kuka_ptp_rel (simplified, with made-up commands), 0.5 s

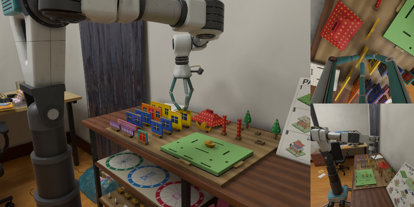R joints 83 18 -98 67 -94 77 50, 606 -8 107, 4 0 -100, -100 -1 -4, 22, tips 0 -17 199, 15 9 200, -15 9 200. Torso joints 460. Base. Camera -210 -776 432, 62 74 -26, 76 -65 -4

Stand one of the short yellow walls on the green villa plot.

PTP_REL {A1 -1.14, A2 -0.39, A3 -0.42, A4 -0.81, A5 -0.79, A6 -1.14, A7 -0.12}
GRIP(22.6)
